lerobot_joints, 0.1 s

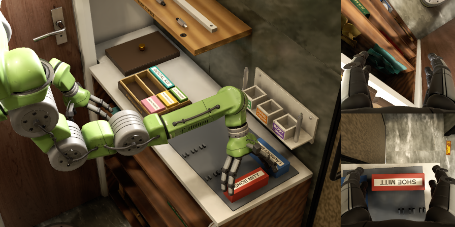R joints 8 21 52 26 115 115 -53, 620 -390 865, 2 -46 -89, -100 -6 1, 126, tips 18 -82 142, 18 82 142, -18 81 142, -18 -82 142. L joints 1 -45 30 122 148 102 106, 349 204 771, 37 1 -93, -70 66 -27, 126, tips 18 74 147, 18 -74 147, -18 -74 147, -18 74 147. Torso joints 658. Base. Camera -105 -1255 2152, 35 65 -68, 88 -48 -1
{"right_j1.pos": 8.3, "right_j2.pos": 21.0, "right_j3.pos": 52.4, "right_j4.pos": 26.2, "right_j5.pos": 115.4, "right_j6.pos": 114.6, "right_j7.pos": -52.7, "right_grip.pos": 100, "right_thumb_x.pos": 18.4, "right_thumb_y.pos": -81.7, "right_thumb_z.pos": 142.0, "right_index_x.pos": 18.4, "right_index_y.pos": 81.6, "right_index_z.pos": 142.4, "right_middle_x.pos": -18.4, "right_middle_y.pos": 81.3, "right_middle_z.pos": 142.4, "right_ring_x.pos": -18.4, "right_ring_y.pos": -81.7, "right_ring_z.pos": 142.1, "left_j1.pos": 1.3, "left_j2.pos": -44.9, "left_j3.pos": 29.6, "left_j4.pos": 121.6, "left_j5.pos": 148.1, "left_j6.pos": 102.0, "left_j7.pos": 106.0, "left_grip.pos": 100, "left_thumb_x.pos": 18.4, "left_thumb_y.pos": 74.0, "left_thumb_z.pos": 146.6, "left_index_x.pos": 18.4, "left_index_y.pos": -74.1, "left_index_z.pos": 146.5, "left_middle_x.pos": -18.4, "left_middle_y.pos": -74.1, "left_middle_z.pos": 146.5, "left_ring_x.pos": -18.4, "left_ring_y.pos": 74.1, "left_ring_z.pos": 146.5, "t1.pos": 658.4, "forward.pos": 0.0, "left.pos": 0.0, "turn_left.pos": 0.0}

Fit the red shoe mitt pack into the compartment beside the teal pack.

{"right_j1.pos": 8.3, "right_j2.pos": 20.6, "right_j3.pos": 51.2, "right_j4.pos": 27.0, "right_j5.pos": 116.2, "right_j6.pos": 112.9, "right_j7.pos": -51.2, "right_grip.pos": 100, "right_thumb_x.pos": 18.4, "right_thumb_y.pos": -81.6, "right_thumb_z.pos": 142.0, "right_index_x.pos": 18.4, "right_index_y.pos": 81.7, "right_index_z.pos": 142.3, "right_middle_x.pos": -18.4, "right_middle_y.pos": 81.8, "right_middle_z.pos": 141.9, "right_ring_x.pos": -18.4, "right_ring_y.pos": -81.7, "right_ring_z.pos": 142.0, "left_j1.pos": 1.3, "left_j2.pos": -44.9, "left_j3.pos": 29.6, "left_j4.pos": 121.6, "left_j5.pos": 148.1, "left_j6.pos": 102.0, "left_j7.pos": 106.1, "left_grip.pos": 100, "left_thumb_x.pos": 18.4, "left_thumb_y.pos": 74.0, "left_thumb_z.pos": 146.6, "left_index_x.pos": 18.4, "left_index_y.pos": -74.1, "left_index_z.pos": 146.5, "left_middle_x.pos": -18.4, "left_middle_y.pos": -74.1, "left_middle_z.pos": 146.5, "left_ring_x.pos": -18.4, "left_ring_y.pos": 74.1, "left_ring_z.pos": 146.5, "t1.pos": 658.5, "forward.pos": 0.0, "left.pos": 0.1, "turn_left.pos": 0.0}
